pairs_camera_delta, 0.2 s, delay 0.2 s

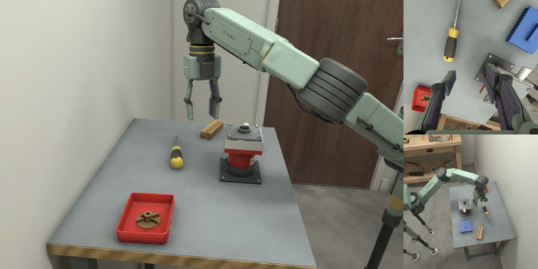R 1 -60 862, 0 93 36, 94 -12 32, 54. Base. Camera 473, 4 -90 -43

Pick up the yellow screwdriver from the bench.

position x=-19 y=+19 z=+10 rotation rx=+0.8 ry=-42.6 rz=-21.1 | base forward=+0 left=+0 turn_left=+0.0
